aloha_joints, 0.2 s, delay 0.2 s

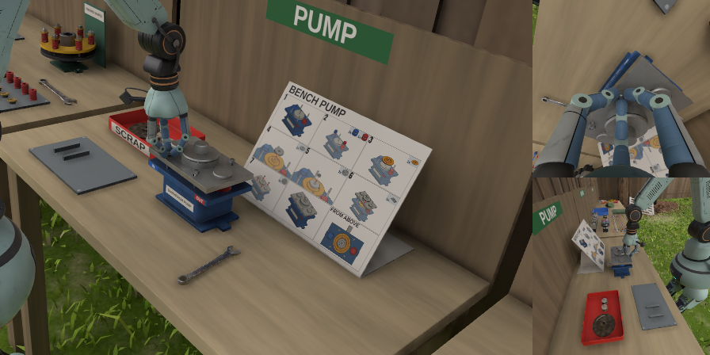R joints 2 11 121 -6 37 -5, 399 -33 143, 7 -7 -100, 99 12 6, 8, tips 0 -12 147, 10 7 146, -10 6 147. Torso joints 288. Base. Camera -324 -1022 758, 64 60 -48, 73 -68 12
[0.041, 0.186, 2.118, -0.097, 0.646, -0.079, 0.05, 0.000, -0.012, 0.147, 0.010, 0.007, 0.146, -0.010, 0.006, 0.147, 0.288, 0.000, 0.000, 0.000]

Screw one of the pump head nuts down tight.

[0.043, 0.192, 2.119, -0.089, 0.637, 0.831, 0.00, 0.000, -0.007, 0.145, 0.005, 0.004, 0.144, -0.005, 0.001, 0.144, 0.287, 0.000, 0.000, 0.000]
